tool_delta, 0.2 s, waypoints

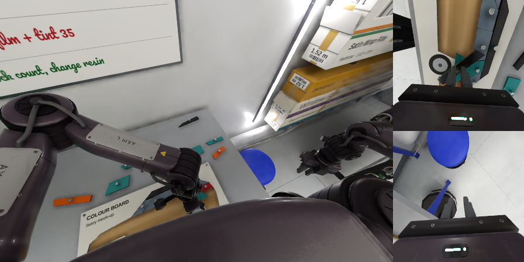R 480 586 220, 0 100 -1, 94 0 -33, 23. L -33 580 107, -1 100 -1, -40 0 92, 11. Base. Camera 647, 0 79 61, 100 0 0

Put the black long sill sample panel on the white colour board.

R500499500 L500500500500500500489 B499501531
